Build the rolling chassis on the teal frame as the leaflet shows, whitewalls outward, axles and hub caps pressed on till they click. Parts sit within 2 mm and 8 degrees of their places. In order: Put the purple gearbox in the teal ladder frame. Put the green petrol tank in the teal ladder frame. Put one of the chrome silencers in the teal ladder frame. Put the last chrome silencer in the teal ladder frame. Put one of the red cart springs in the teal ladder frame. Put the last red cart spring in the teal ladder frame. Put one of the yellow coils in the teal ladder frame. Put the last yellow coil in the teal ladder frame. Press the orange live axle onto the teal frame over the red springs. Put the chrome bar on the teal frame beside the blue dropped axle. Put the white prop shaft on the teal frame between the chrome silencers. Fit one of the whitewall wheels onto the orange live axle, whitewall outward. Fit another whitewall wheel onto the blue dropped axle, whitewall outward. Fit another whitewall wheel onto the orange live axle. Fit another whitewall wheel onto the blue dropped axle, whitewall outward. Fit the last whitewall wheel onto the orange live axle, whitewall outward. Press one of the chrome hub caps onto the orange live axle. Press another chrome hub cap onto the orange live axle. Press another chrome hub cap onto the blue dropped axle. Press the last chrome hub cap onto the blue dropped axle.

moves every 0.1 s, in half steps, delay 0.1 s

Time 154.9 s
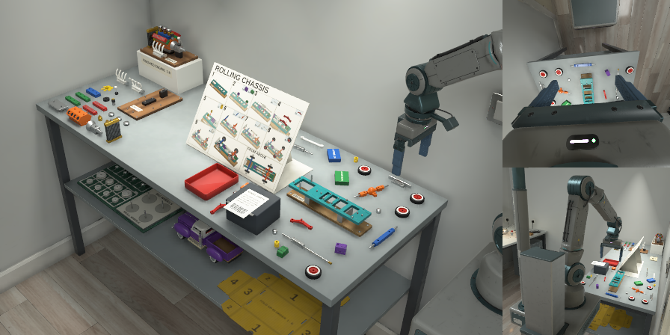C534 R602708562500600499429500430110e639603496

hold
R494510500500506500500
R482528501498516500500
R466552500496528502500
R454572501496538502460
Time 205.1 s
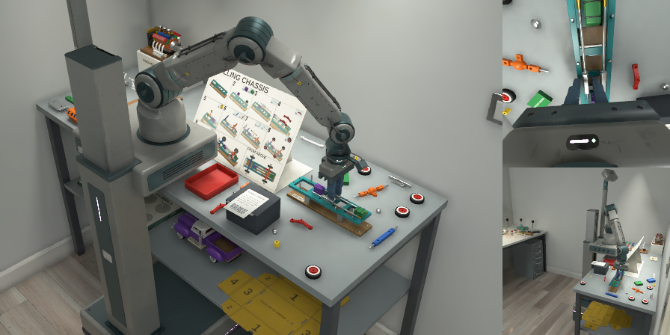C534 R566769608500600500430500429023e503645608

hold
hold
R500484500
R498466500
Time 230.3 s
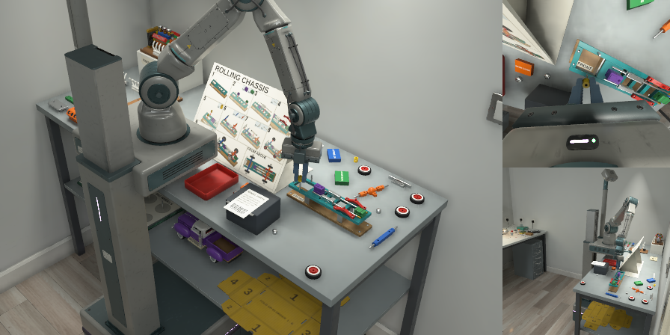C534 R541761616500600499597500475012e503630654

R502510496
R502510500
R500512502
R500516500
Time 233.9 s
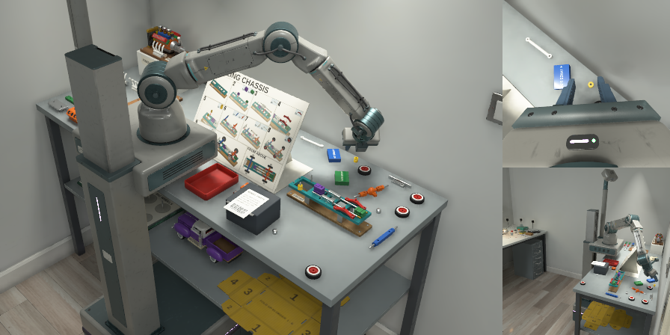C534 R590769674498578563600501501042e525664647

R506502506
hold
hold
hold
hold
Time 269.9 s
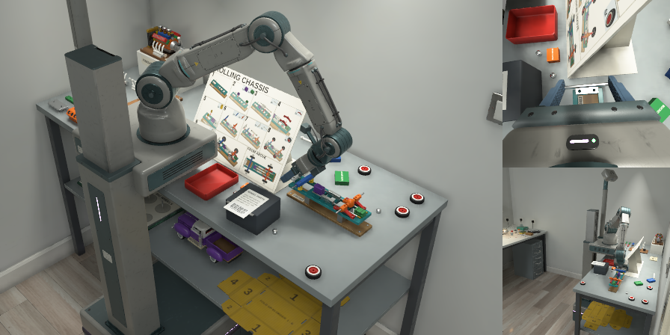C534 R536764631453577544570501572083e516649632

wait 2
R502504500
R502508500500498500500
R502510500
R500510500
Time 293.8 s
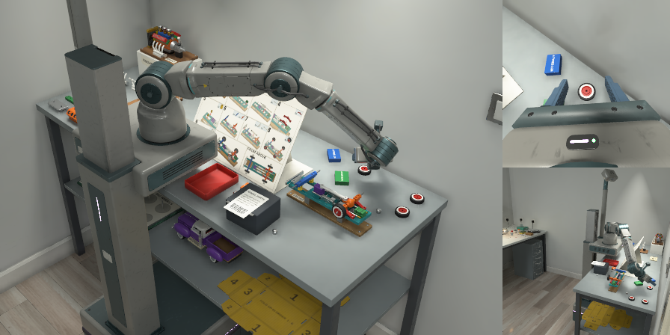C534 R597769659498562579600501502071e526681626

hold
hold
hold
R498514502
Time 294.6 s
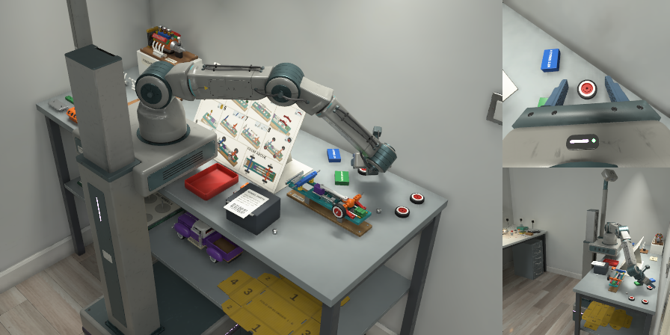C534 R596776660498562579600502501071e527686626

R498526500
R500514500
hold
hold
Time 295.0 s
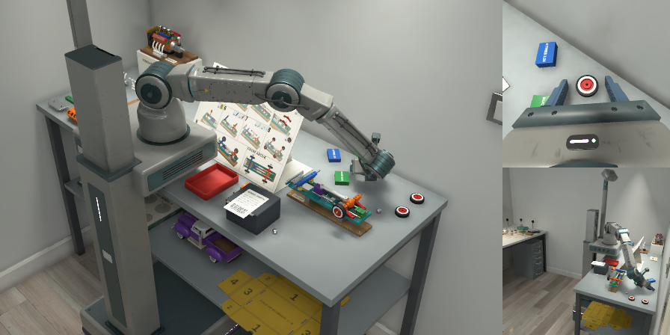C534 R596780660498562579600502501071e527689626

R500498500500500500461
hold
R500500500
hold
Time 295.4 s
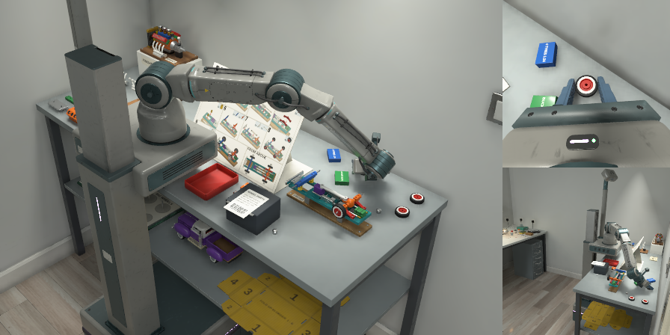C534 R596780660498562579600502501042e527689626

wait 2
R498480500
R496460498496500504500
R482456491487498519500
R467466486476498535500
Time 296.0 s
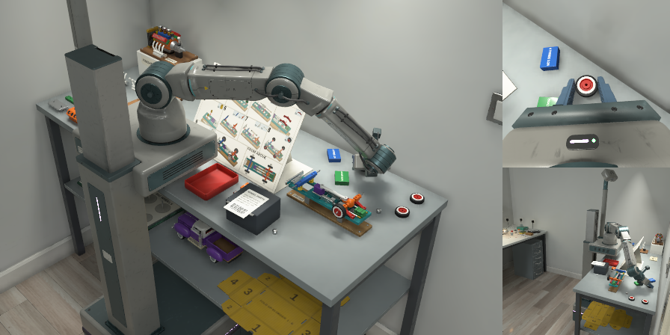C534 R594774659495565576600507501042e527683627

R455478479465498546500
R447482475459500552500
R445486473453500553500
R445486473449502551500
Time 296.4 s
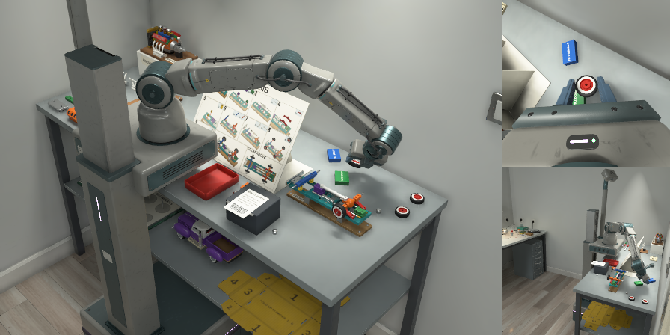C534 R585769653470578555591540494042e528678637

R445486473445502549500
R446484471441504545500
R446482469440502541500
R448480469438502536500
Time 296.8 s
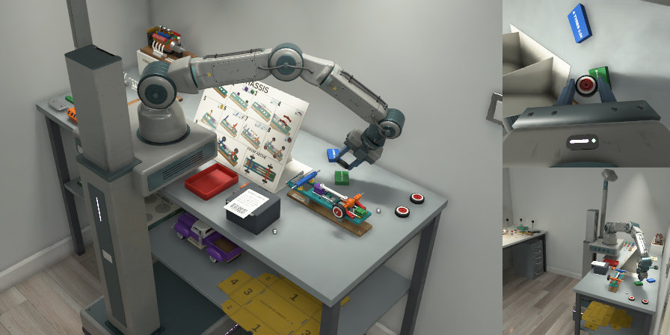C534 R573766647445580523575559470042e529677650

R450480471438502531500
R454484471440502527500
R457490474447500521500
R463498476459498514500
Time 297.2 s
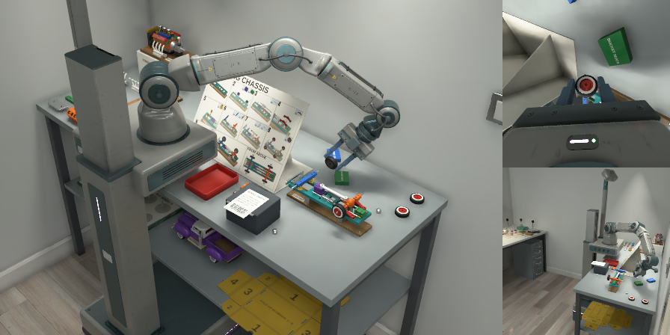C534 R564762641431572491563554445042e528678663

R471510478475498509500
R481518483
R491516489
R496504496
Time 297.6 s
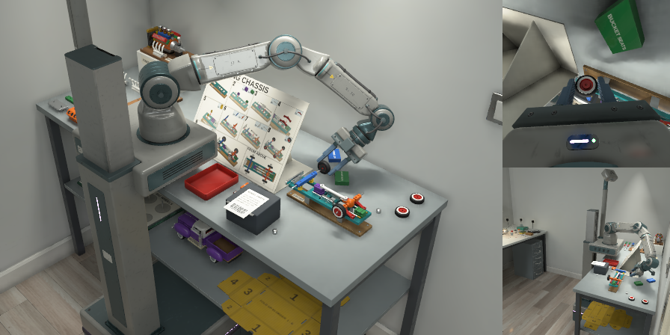C534 R560765637429568482562550439042e528679666

R498500500
hold
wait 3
R496500498498500500500
R494502496498500502500
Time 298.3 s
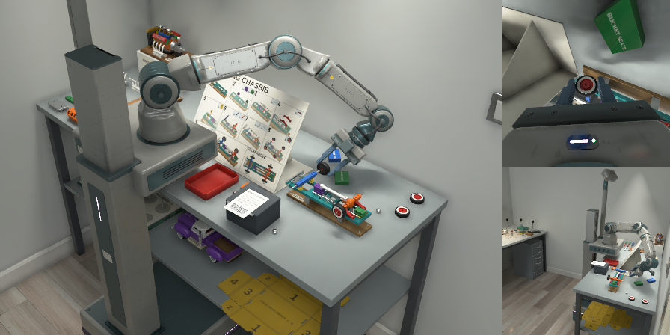C534 R559765637429568483562550440042e528679666

R492500494
R492500492
R492500492
R490500491
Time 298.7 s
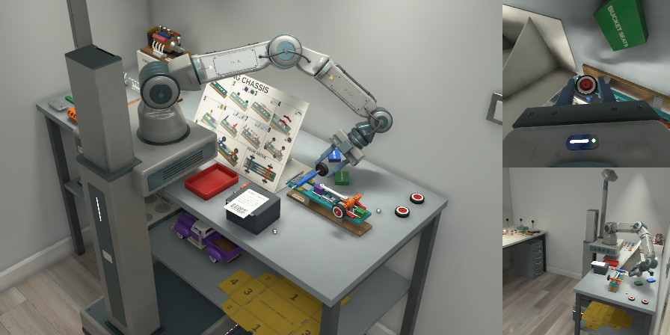C534 R558765636428567482562550439042e528678666

R487500487
R485500485
R485502485
R487502487
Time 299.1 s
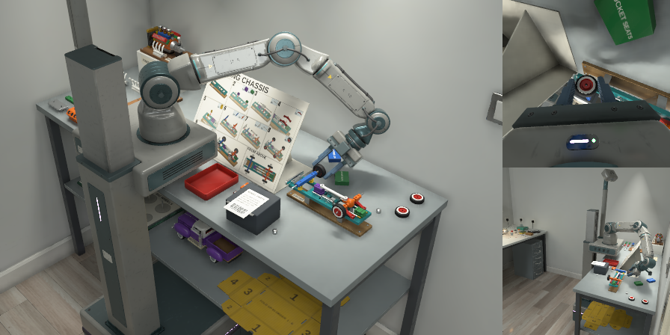C534 R555765633428567482562550439042e527676666

R490502491
hold
hold
hold
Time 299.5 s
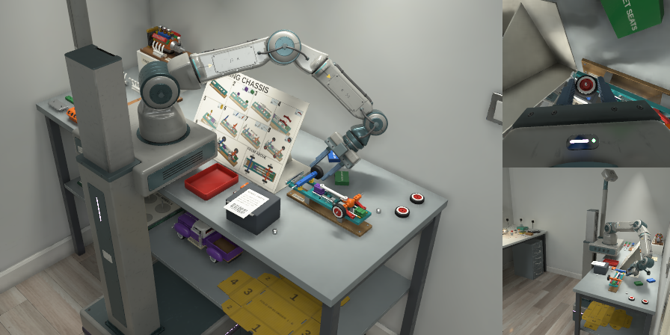C534 R554765632428567482562550439042e527675666

hold
R498502500500500500512
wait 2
R500500500
hold
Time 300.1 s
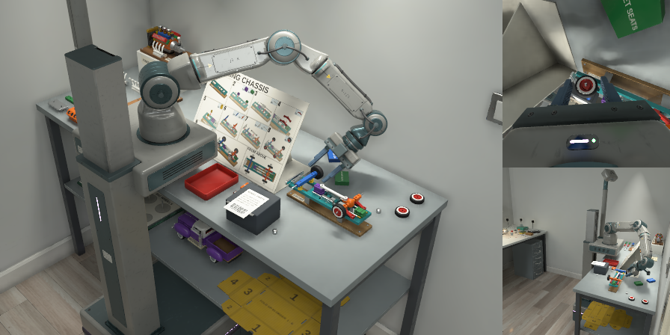C534 R554765632428567482562550439054e527675666

hold
R514486503
R532474506498502498500
R554476501495506484500
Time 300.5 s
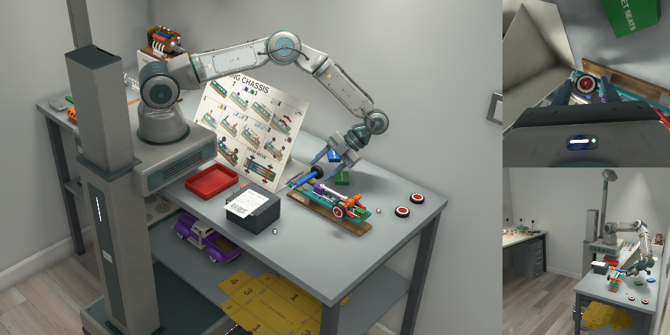C534 R557762633428567482562549439054e527676665

R566488496490510467516
R575500488489516453500
R579512486487520445500
R581516483489522439500
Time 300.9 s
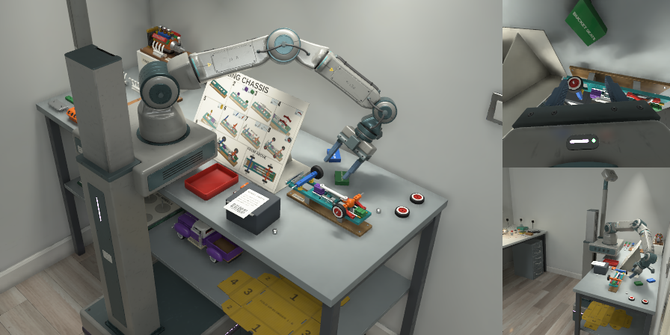C534 R572762631450585483566525429070e527672664

R581516485492524437500
R581514485495526440500
R583514483499526440500
R583512481504528438500
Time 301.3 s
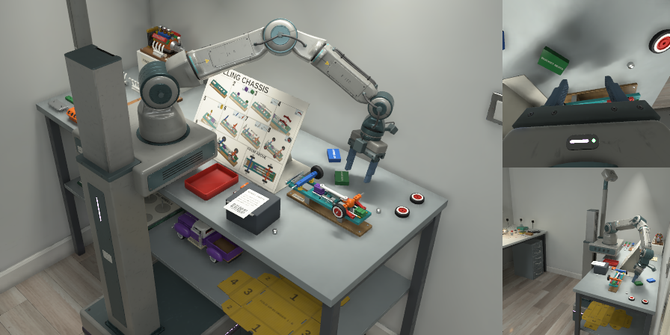C534 R590765628487598486556495417070e524665664

R581510483506528438500
R583508485509528440500
R583510487513526441500
R581508485515526441500
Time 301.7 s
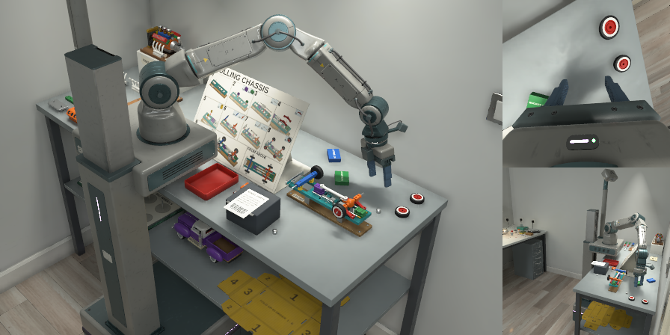C534 R607768625527596491533482407070e524661659

R577504484517524443500
R563504488517520453500
R547504489516514465500
R540502494514510471500
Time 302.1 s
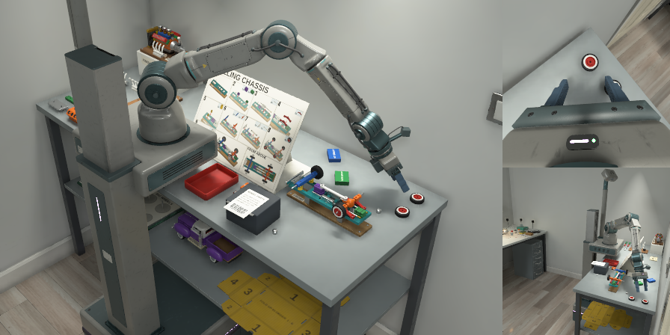C534 R620769622556582496513486402070e523661642

R538502494514508473500
R538502494514508473500
R538498494516508473500
R536496494515508475500
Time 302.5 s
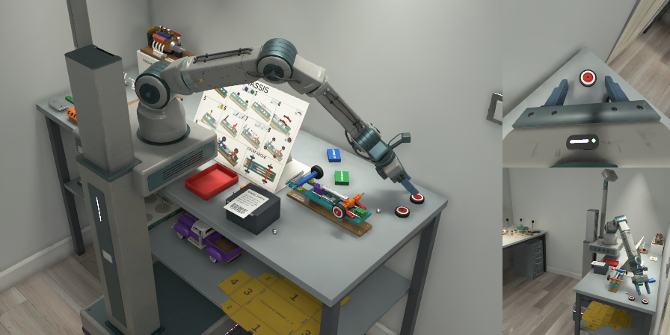C534 R628770621571571499504495400070e520669615

R530496496513506479500
R520496497509502484500
hold
hold
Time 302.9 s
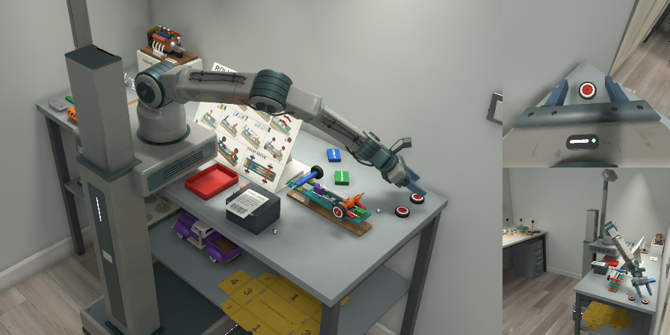C534 R632769620578563501501501400070e516679603

hold
hold
hold
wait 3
R502516500
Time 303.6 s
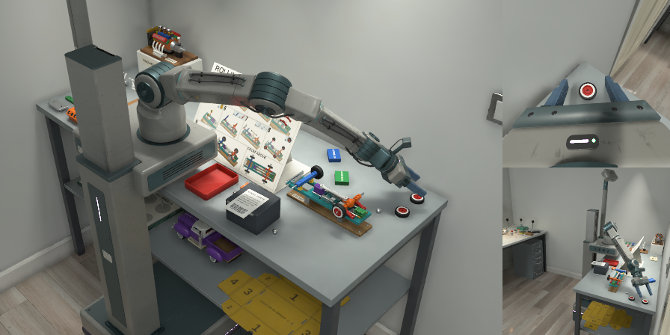C534 R632769620578563502501501400070e516680603

R502532500
R502542500
R502542500
R502534500
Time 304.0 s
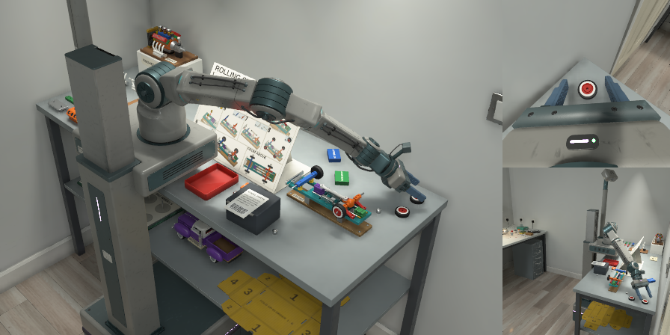C534 R633777620578563502501501400070e517687602

R500526500
R500512500
hold
R500500500500502500461
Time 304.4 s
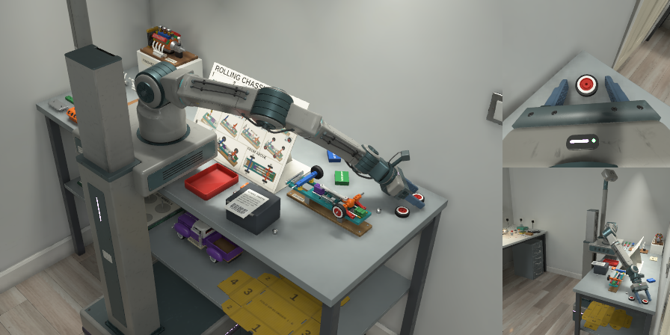C534 R633780620578563502501501400070e517690602

hold
R500500500500500500500
hold
hold
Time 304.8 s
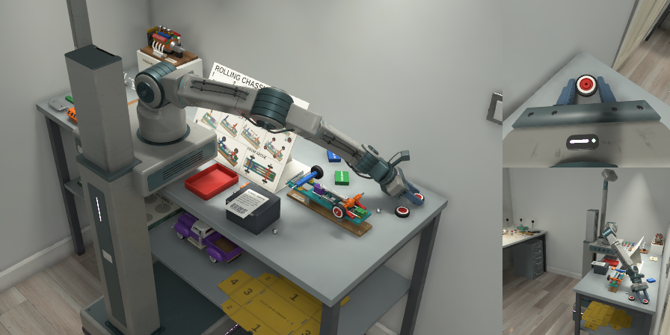C534 R633781620578563501501501400042e517690602

hold
R500478502
R500462502498502504500
R502470504491508510500
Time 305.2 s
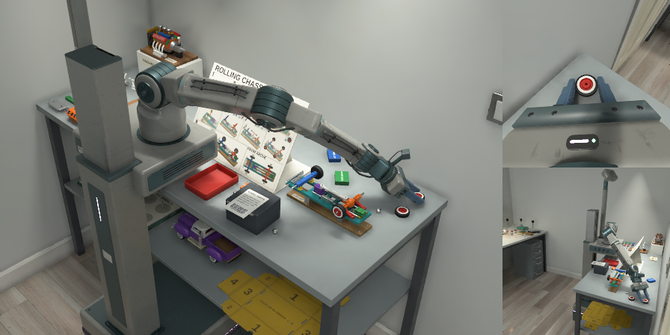C534 R633777620577563500500501400042e518686603

R503490510487512517500
R503500510485514521500
R498492504483510519500
R490486497481504513500
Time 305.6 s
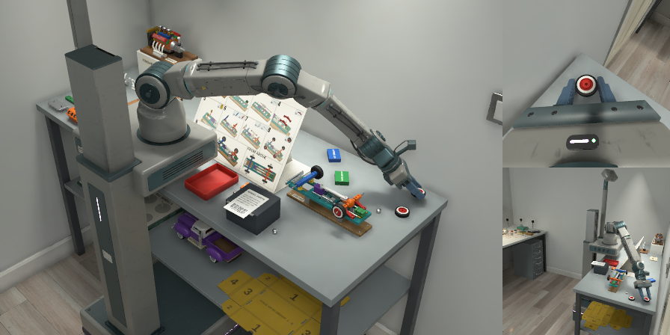C534 R633775622568572488494490401042e526674629

R484488493481502513500
R478498491483502517500
R478500495483500517500
R480498497483498517500
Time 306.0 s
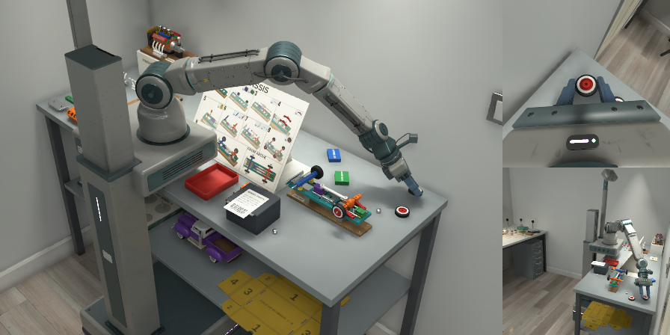C534 R629774620560577478495476403042e526671632

R463492490472496526500
R439486476456492540500
R421478473449488551500
R415478473453486557500
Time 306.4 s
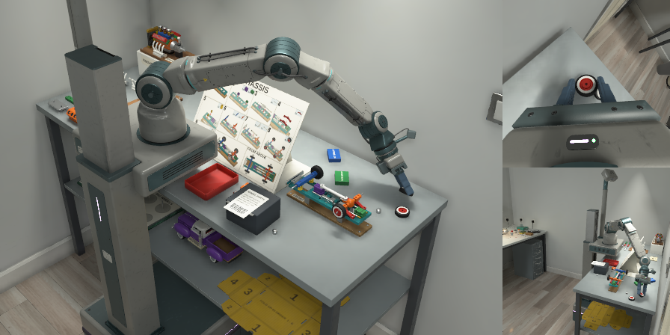C534 R618771616542581459510451413042e525667633

R416476469458486564500
R416478469462486566500
R417474475468486568500
R421474479470490566500
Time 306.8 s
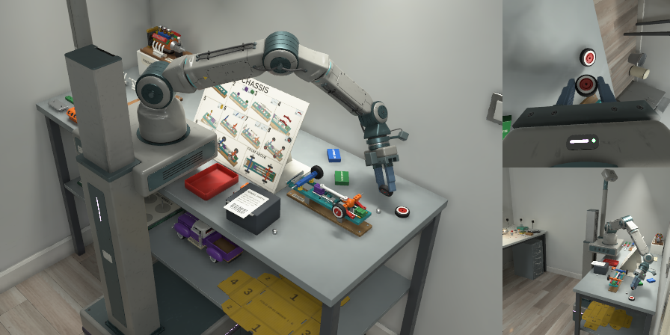C534 R601766610510579439544442432042e524666635

R439478488475496557500
R460488502479504545500
R474502503486506527500
R480516493493504512500
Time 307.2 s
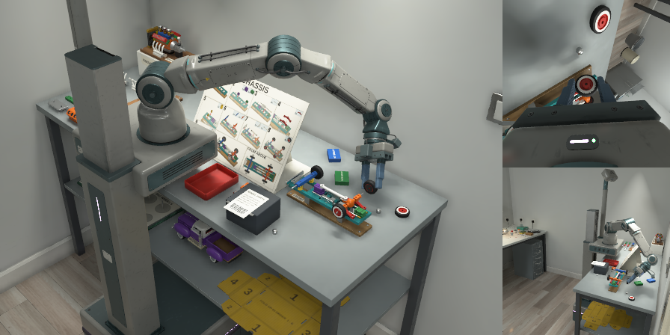C534 R591763609486569429562450439042e527672640

R487516489
hold
hold
hold
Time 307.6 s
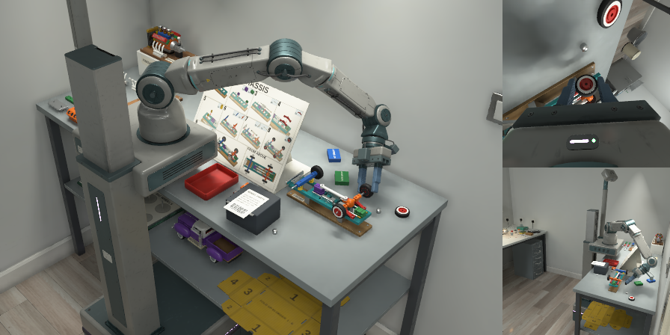C534 R589765608485568428562450439042e527673639

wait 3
R498498496498500502500
R496498492
R494500492
R492500492
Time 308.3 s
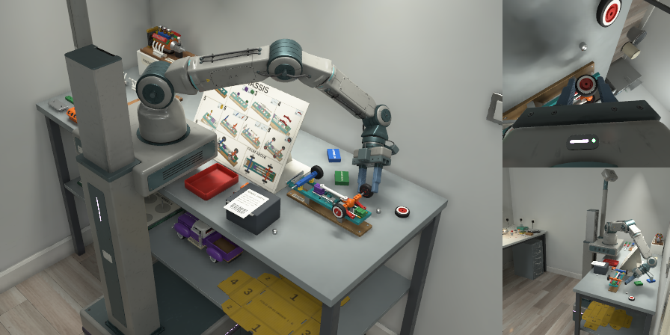C534 R589765607484567428562450440042e527673639

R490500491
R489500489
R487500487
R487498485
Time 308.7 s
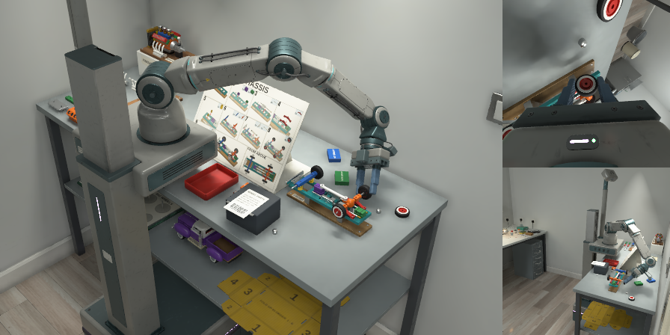C534 R587765605484567427563450440041e526671637

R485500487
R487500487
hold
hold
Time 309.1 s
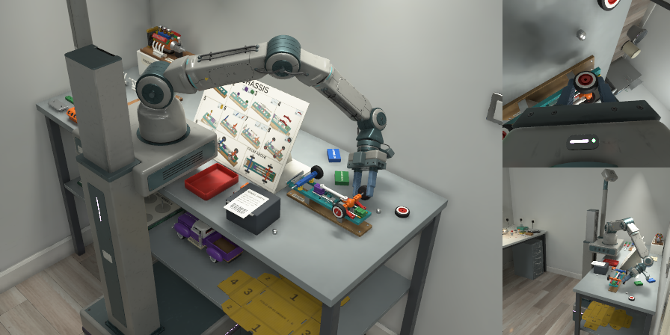C534 R585765602484567428562450440041e525669636

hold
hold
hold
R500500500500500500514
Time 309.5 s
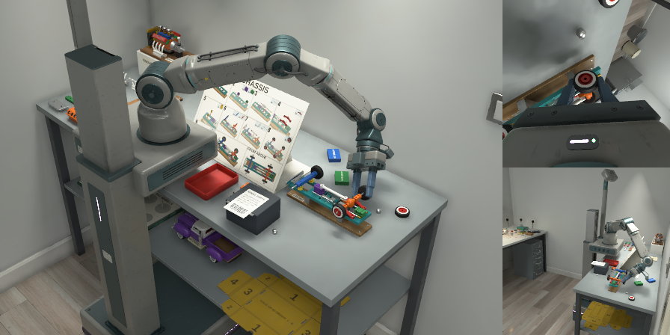C534 R584765602484567428562450440041e525669636

hold
hold
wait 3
R501486514
R506476526502500498500
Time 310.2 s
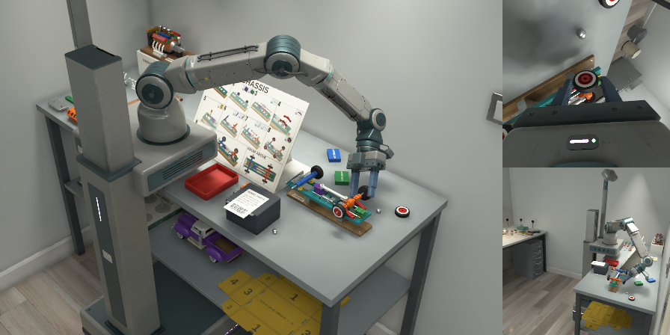C534 R584765602484567428562450440055e525668636

R516476529510496493500
R525488521523492485500
R532500508535488480500
R536510498541488476500
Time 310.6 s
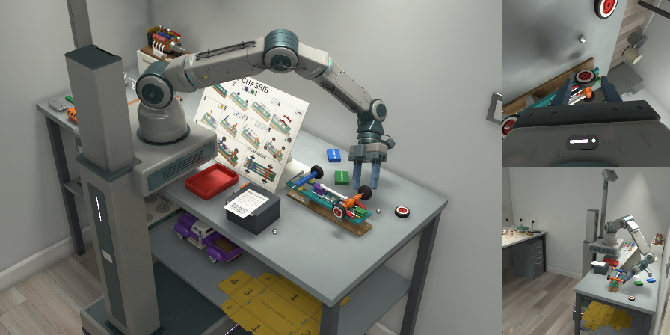C534 R589761607492576435561453437055e522662633

R536516494544486472500
R536518496546486473500
R536514496546486473500
R538514496546486473515
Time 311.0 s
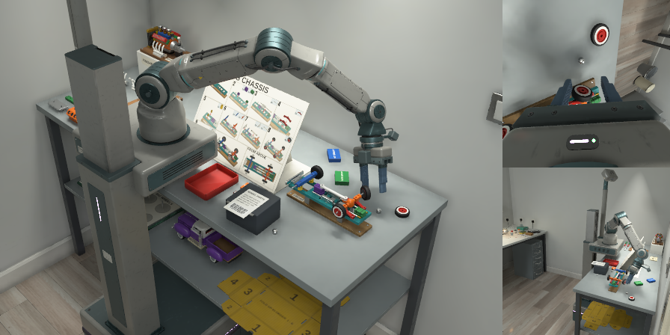C534 R596764607512592463560463429055e516658617

R538512496546486473500
R536510496546486475500
R536510496546486475500
R536510498546486473500
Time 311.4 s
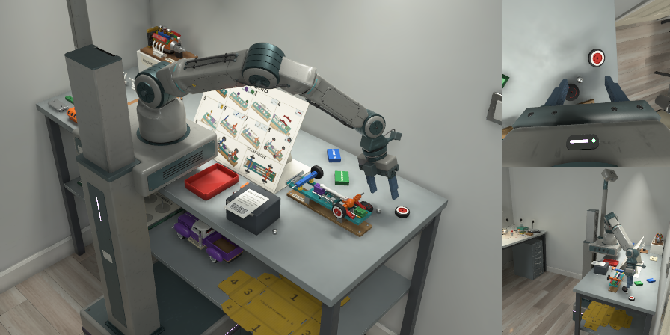C534 R604767606531595496561477425070e509666598

R534508498548486473500
R534506496548486475500
R534504494546486475500
R532504496543486476500
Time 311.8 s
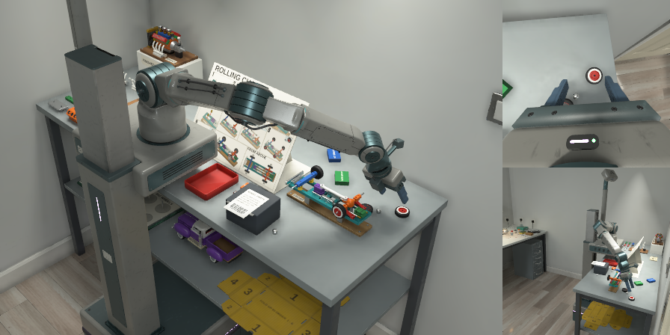C534 R611768606546584530566491425070e501688582

R526502497537488480500
R520502497531490484500
R514500499523494487500
R508502498517496491500e500552508
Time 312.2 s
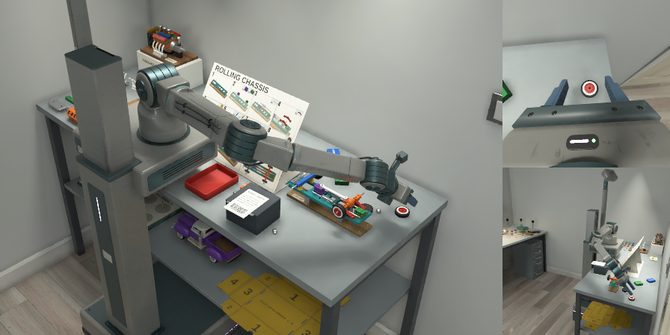C534 R616769606552566553571501429070e500707581

Re500532504
hold
hold
hold
